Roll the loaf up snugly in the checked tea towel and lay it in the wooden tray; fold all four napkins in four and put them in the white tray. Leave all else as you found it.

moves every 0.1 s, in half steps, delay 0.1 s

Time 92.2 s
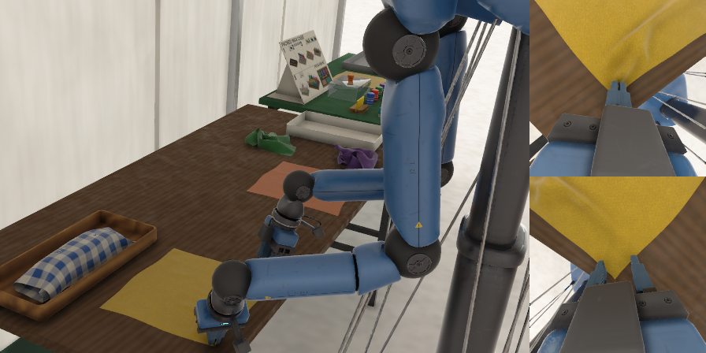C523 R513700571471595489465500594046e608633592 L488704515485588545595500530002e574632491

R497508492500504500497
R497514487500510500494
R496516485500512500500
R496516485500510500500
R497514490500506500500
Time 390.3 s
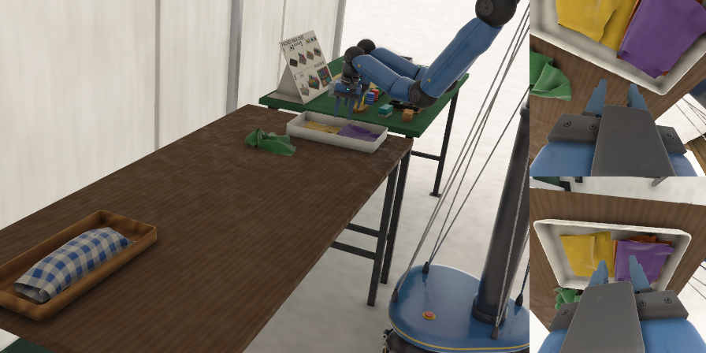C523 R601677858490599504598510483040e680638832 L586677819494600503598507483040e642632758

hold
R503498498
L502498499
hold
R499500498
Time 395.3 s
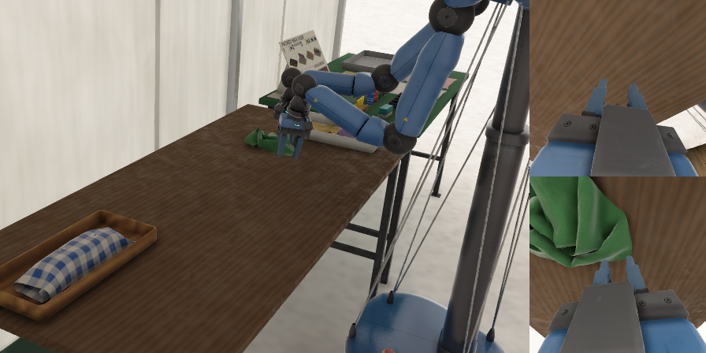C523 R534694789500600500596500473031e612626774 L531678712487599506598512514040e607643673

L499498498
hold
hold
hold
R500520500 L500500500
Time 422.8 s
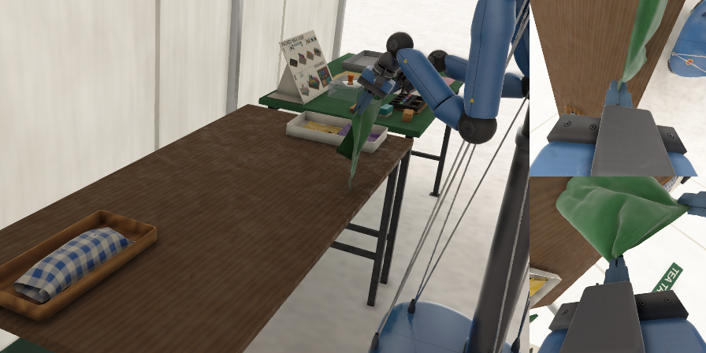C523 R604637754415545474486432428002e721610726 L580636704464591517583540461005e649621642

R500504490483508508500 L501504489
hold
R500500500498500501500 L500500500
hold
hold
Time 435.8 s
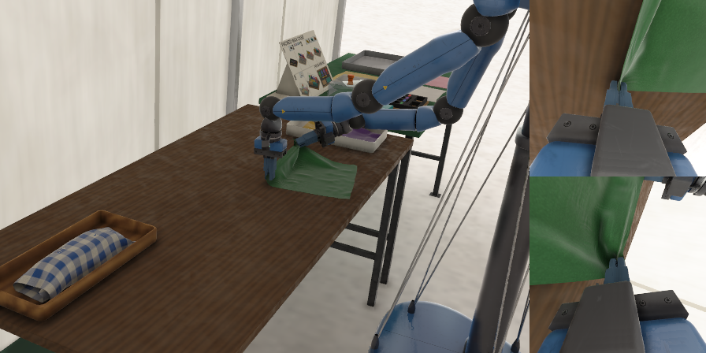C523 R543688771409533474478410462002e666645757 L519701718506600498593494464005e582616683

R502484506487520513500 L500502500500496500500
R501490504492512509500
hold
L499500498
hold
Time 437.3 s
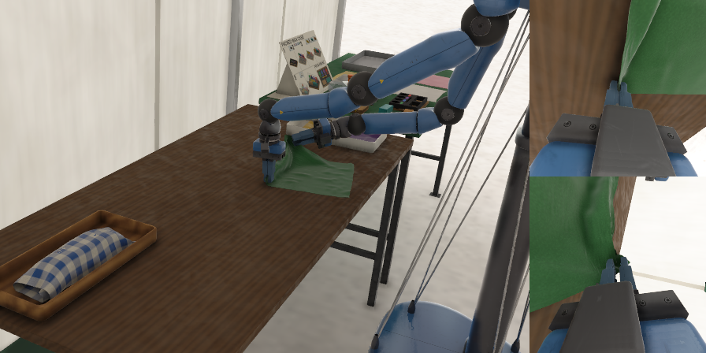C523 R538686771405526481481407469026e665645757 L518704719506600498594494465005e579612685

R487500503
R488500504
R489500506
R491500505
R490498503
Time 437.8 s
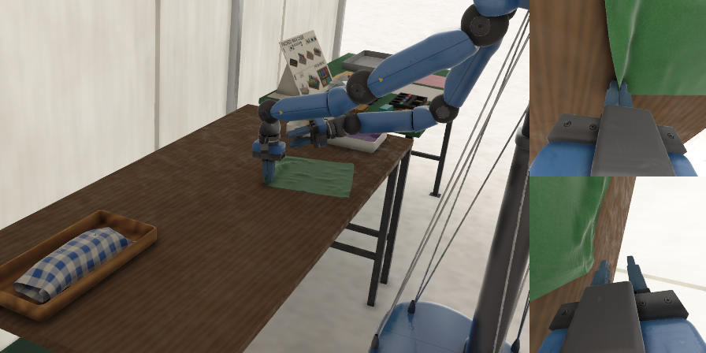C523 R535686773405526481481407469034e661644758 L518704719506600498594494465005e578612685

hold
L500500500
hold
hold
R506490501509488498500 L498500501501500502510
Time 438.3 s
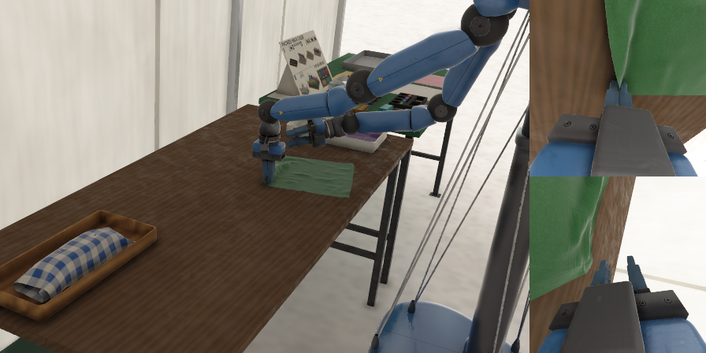C523 R534686773405526481481407469034e660644758 L518704719506600498594494465005e578611685

R511482501519474498500 L498498501502500506523
R514480502523470497500 L496498501503500508500
R516480501525470496500 L494498502503500508537
R516482501525470496500 L492496503502500506500
R516486501523472497500 L494496502502500506500
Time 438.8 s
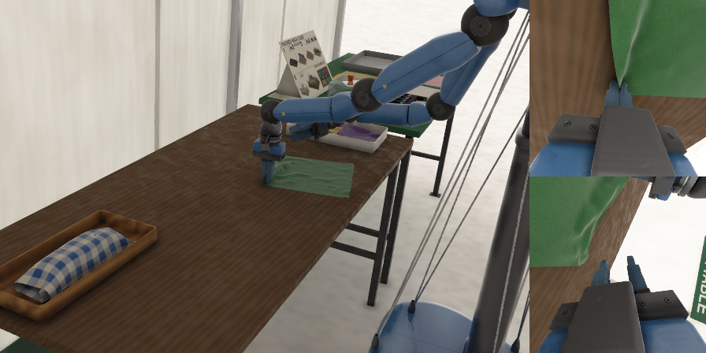C523 R538681773414535463489416446034e659643762 L517704719501600500594500465005e582617683

R516490501523472497500 L488494504503500510500
R516494501523470497500 L485496504504500512500
R516496501523470497500 L481494505506500511500
R517500499523470497500 L477492503506500511500
R518500501523470497500 L481490502504500512500
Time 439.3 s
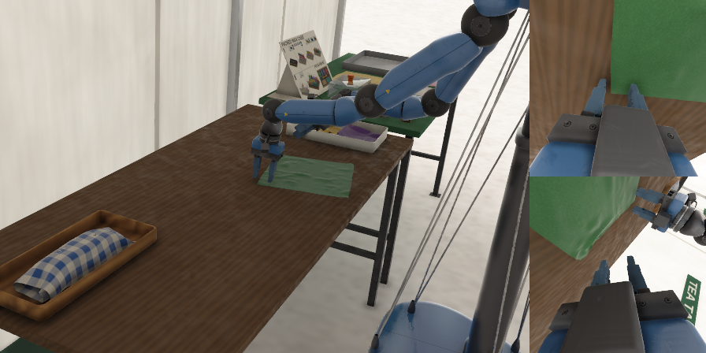C523 R542680773427547450506431428034e655641765 L512702720491599505593510465042e585621681

R520502502522470496500 L487486503503500510500
R518500501523470497500 L494472502503498508500
R518502501523472497500 L498460501502496503500
R520502500525472496500 L502456499501496502500
R518500501525470496500 L502462499501496502500
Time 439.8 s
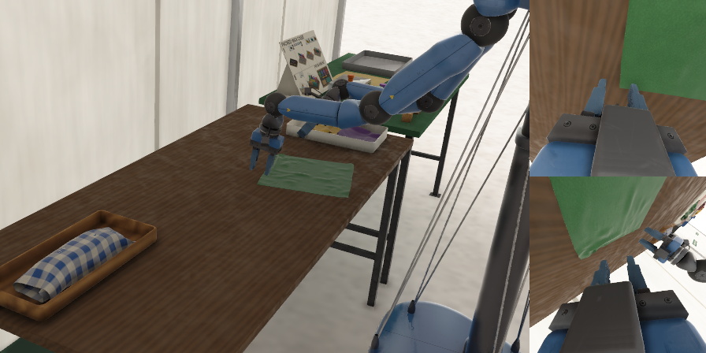C523 R547681774444561444525448418034e650638768 L511694721484599507593517468042e589625679

R518502501523470497500 L502478499500496500500
R517504499523470497500 L504494499499496496500
R517504499523470497500 L509500498499496496500
R516506501523472497500 L512500496499496496500
R514506499525472496500 L516500495499496496500
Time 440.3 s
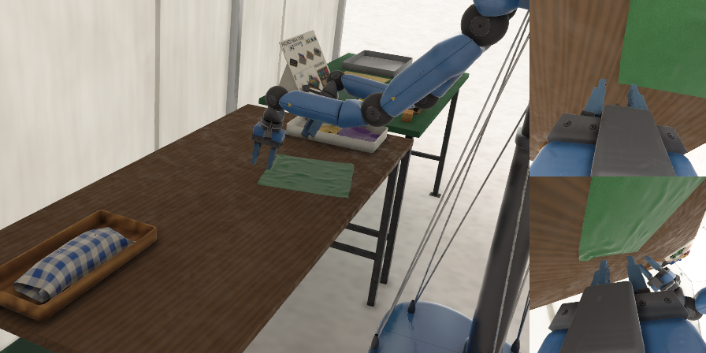C523 R552682774461575446548466419034e646636769 L512691720487599506595514471042e590626679

R516508498525470496500 L521500494499496496500
R517510499522470496500 L525500493498498494500
R517512499522470496500 L525500493498498497500
R513512500523472497500 L528502494498496497500
R513512500523472497500 L532502493499496496500
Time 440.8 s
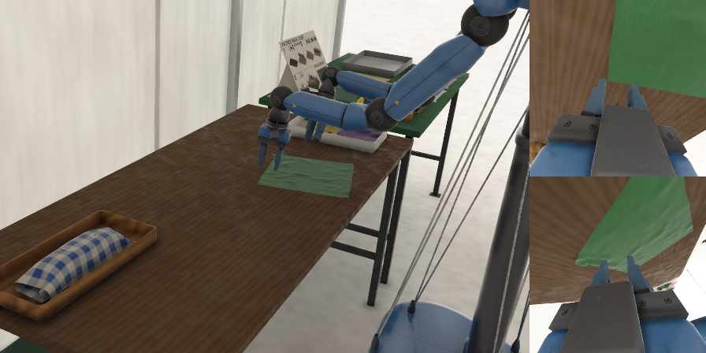C523 R556685774478587456569481430034e642635768 L519692719490599504596510474042e594629677

R513510500523470497500 L537500492499496496500
R511512501525470496503 L540502489498496494500
R511512501525472496500 L541502488498496494500
R510512503523472497504 L544502489499496496500
R508512501523470497500 L548504490499498496500
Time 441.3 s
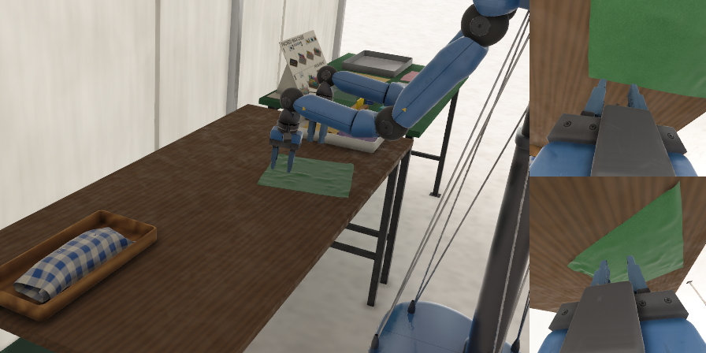C523 R559688774491596472586493449038e640634765 L530692716495600503597506478042e602635674

R507514499523470497500 L550504489499498496500
R506514498523470497500 L551504488499496496500
R506514498523472497504 L555504486498496494500
R504514499524472499500 L557504486496496495500
R503514500523472497500 L556504487498496497500
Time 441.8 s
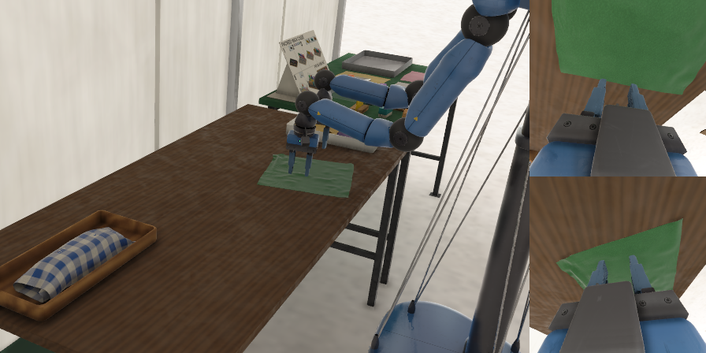C523 R561693774498600493597500475042e640635760 L545693713499600501598501481042e613641669

R503508500513484497500 L535504493
R500502500504496499500
R500500500 L500500500
hold
R500502500 L500502500
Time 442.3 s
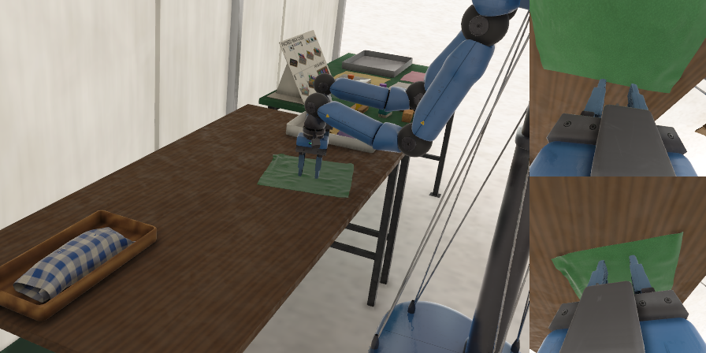C523 R561694774500600500598500482042e640635758 L549694712499600500598501482042e616642667

R500514497 L500514500
R500526497 L497526500500502497500
R499532498 L497530500
R498532497 L496530501
R498532497500502500500 L497532500
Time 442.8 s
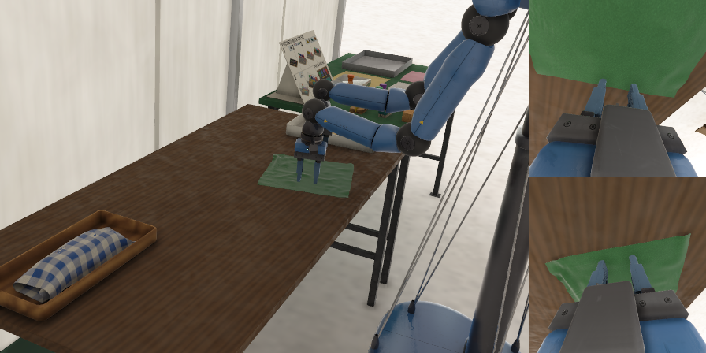C523 R561701774500600500598500482042e639634758 L549700712501600500598499481042e615642668

R499530498 L498530501500502500500
R500520500 L500520500
R502510499 L500510500
R502506499 L500506500
R500504500 L500506500
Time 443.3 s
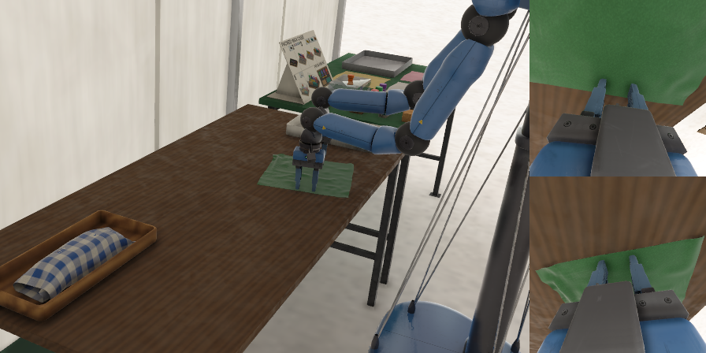C523 R561706773500600500598500481042e638634758 L548706712501600500598499480042e615641668

R500504500
hold
hold
R500504500500500500490 L500504500499500498490
R500504500500500500490 L500504500499500498490
R500504500500500500490 L500504500500500500490
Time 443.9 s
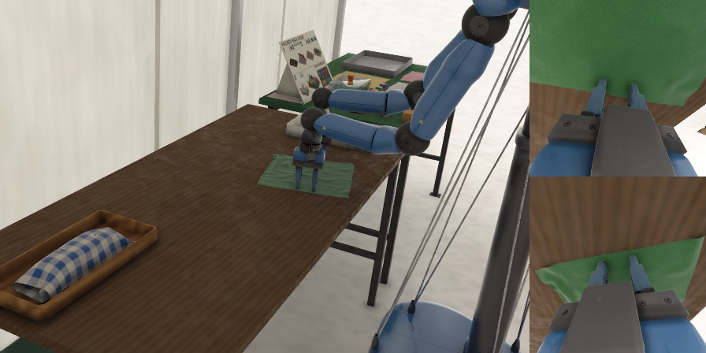C523 R561706773500600500598500481042e638634758 L548706712501600500598499480041e615641668

hold
R500504500500500500496 L502504499499500498503
R500504500500500500503
R500504500498500501494 L502504499502500499494
L502504499502500499490
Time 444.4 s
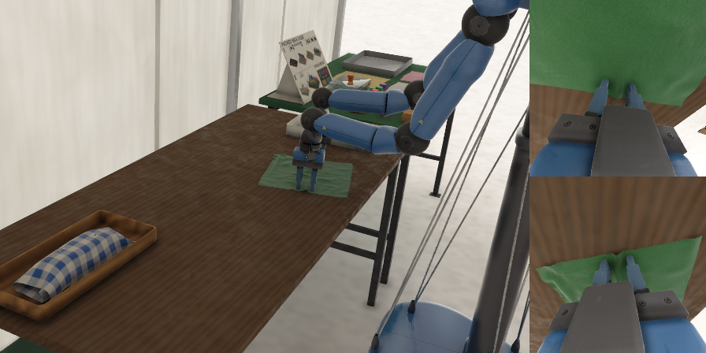C523 R561706773499600500598501481035e638634758 L548706712500600500598500480035e615641668

R502504499500500500490 L502504499499500498490
R502504499500500500490 L500504500499500498496
R500504500 L500504500500500500503
R500504500499500498503
hold
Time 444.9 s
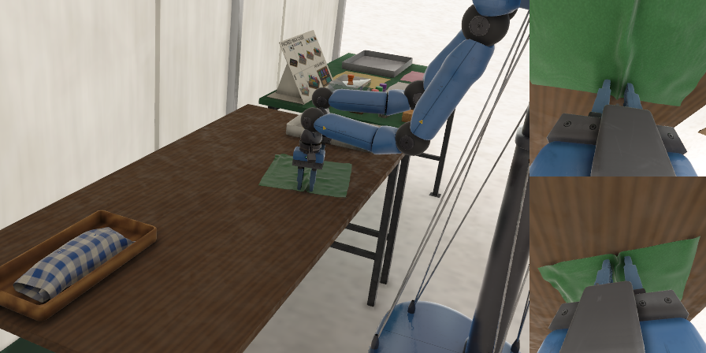C523 R561706773500600500598500481028e638634758 L548706712500600500598500480027e615641668

R501504502500500500500
R501504502500500500490 L502504499499500498490
R500504500500500500490 L502504499499500498490
R500504500500500500490 L502504499502500499490
hold
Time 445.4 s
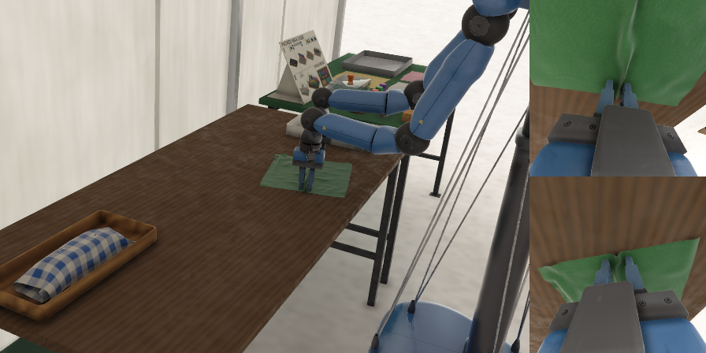C523 R561706773500600500598500481024e638634758 L548706712500600500598500480018e615641668

L502504499499500498503
R500504500500500500503
hold
R501504502500500500490 L500504500500500500490
R501504502500500500490 L500504500500500500490
R500504500499500498490 L500504500500500500490
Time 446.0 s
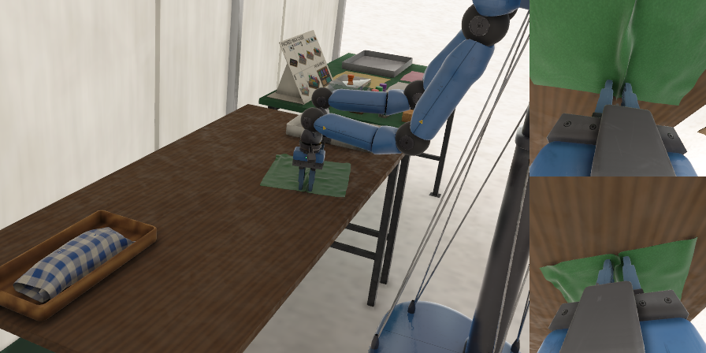C523 R561706773500600500598501481021e638634758 L548706712500600500598500480020e615641668

hold
hold
L502504499500500497503
R503504500500500500496 L502504499500500497497
L502504499500500500500
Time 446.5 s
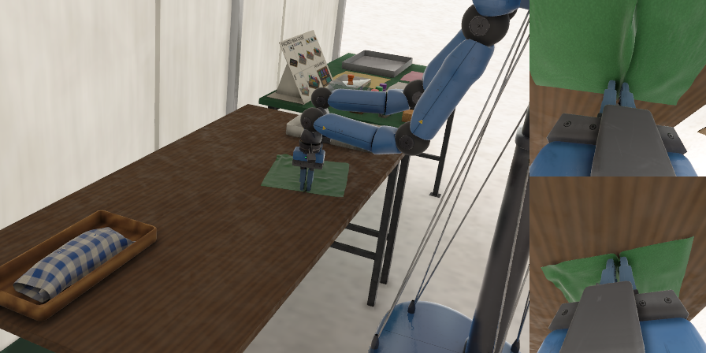C523 R560706773500600500598500481005e638634758 L548706712501600500598499480011e614641668

R503504500500500500503 L503504500500500500497
hold
hold
L500504500500500500503
R500504500499500498495 L500504500500500500495
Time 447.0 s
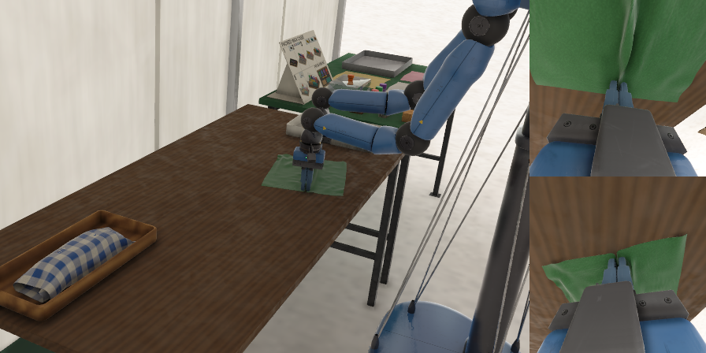C523 R561706773500600500598500481006e638634758 L548706712500600500598500480006e615641668

hold
hold
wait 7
R501500502 L500498500
R501486502e503486500 L500486500e500482500
R500466500e503466500 L500468500e498464501
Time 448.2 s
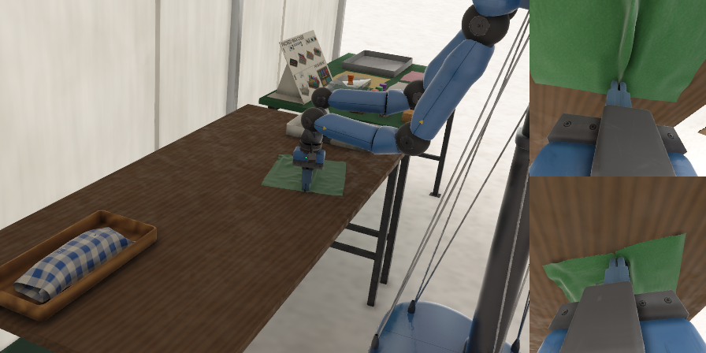C523 R561705773500600500598500481002e638633758 L548705712500600500598500480002e615640668

R500454500e502458499 L500454500e498456501
R502454499e502460499 L502454499e500458500
R502462499e500460500 L502462499e498460501
R500480500e500470500 L502480499e498470501
L500494500
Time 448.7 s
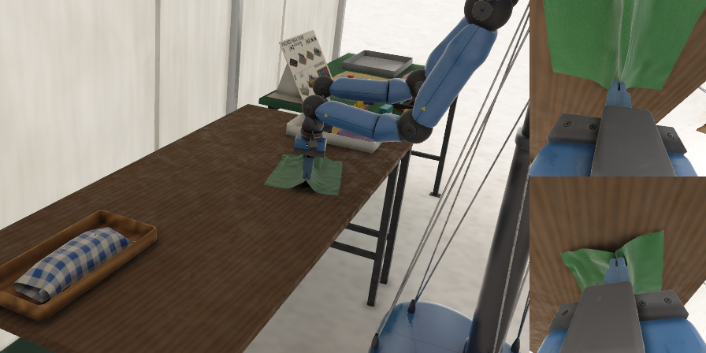C523 R561694773500600500598500481002e638622758 L548694712500600500598500480002e615630668

hold
hold
hold
hold
R507478499501500504500 L509480498500500503500
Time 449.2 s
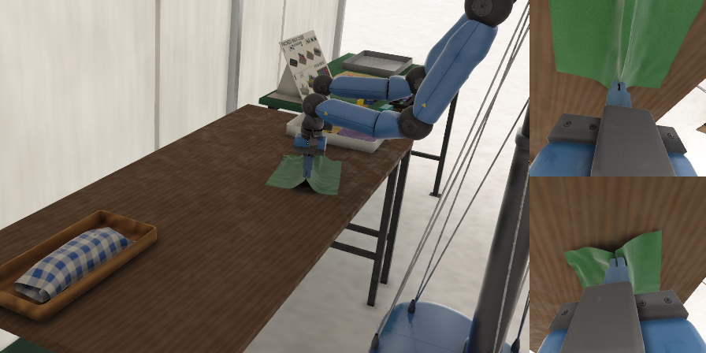C523 R561694773500600500598500481002e638622758 L548694712500600500598500480002e615630668

R514458499502502509500 L516460498501502507500
R525454496503502510500 L524454494502502509500
R533456490502502509500 L527454492502502509500
R536456485502502509500 L530458490502502509500
R538458483502502509500 L532458485502502509500
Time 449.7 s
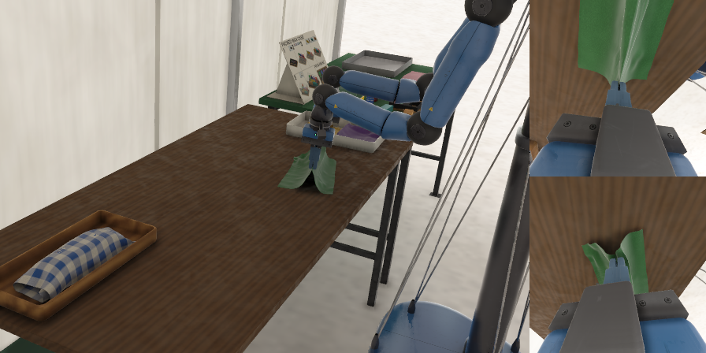C523 R566684772492600501598508479002e651629756 L554684711493600502598507479002e624633663

R547456479503504510500 L538458481503504510500
R556454472504508512500 L543456474503506513500
R566454461504510512500 L550454466503508513500
R574456455504510512500 L555454463504510512500
R577466453504510512500 L554464458504510512500
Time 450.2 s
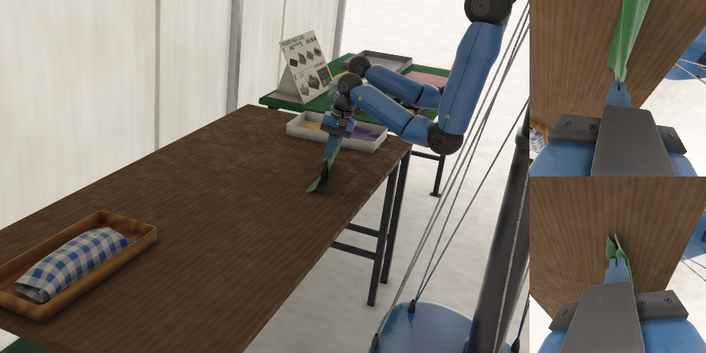C523 R581671764481598506595520474002e672635751 L565671704482598505595519474002e639636653

R573476454504508512500 L549476459501510512500
R564488455502508509500 L545490463502508509500
R558498457501508507500 L542498463502508506500
R555504457501508504500 L537502463502508506500
R555504457501508504500 L537502463502508506500
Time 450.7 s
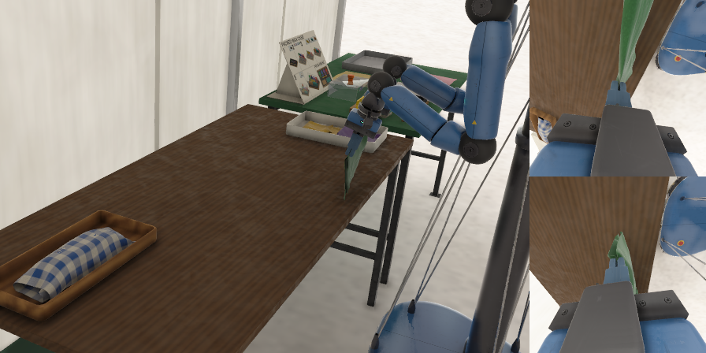C523 R600667752473596510590529467002e694635750 L579667693474596510590528467002e656634640

R551504455502508506500 L536504462502508506500
R548506455502508506500 L533506461502508506500
R546510454501508504500 L531510461501508504500
R541512458501508504500 L527512464501506504500
R523508474 L516506478502504503500
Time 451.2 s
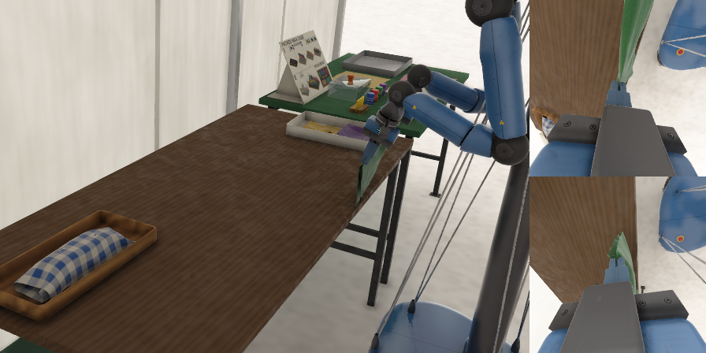C523 R614669739469594514585534461002e706633757 L588669682470594513586533461002e673628631

hold
R500500500
hold
hold
hold
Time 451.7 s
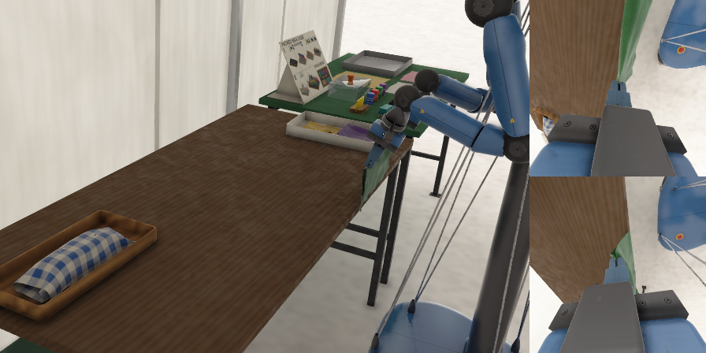C523 R616669737469594514585535460002e706633758 L589669680469594515585534460002e675627631

hold
hold
hold
hold
hold
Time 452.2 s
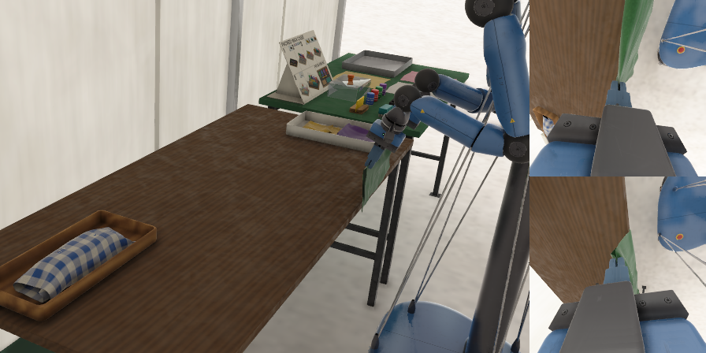C523 R616669737469594514585535460002e706633758 L589669680469594515585534460002e675627631

L500500500
hold
hold
hold
hold
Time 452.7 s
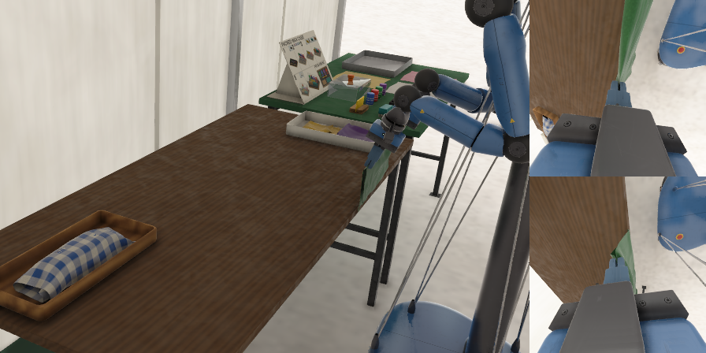C523 R616669737469594514585535460002e706633758 L589669680469594515585534460002e674627631

hold
hold
hold
hold
hold
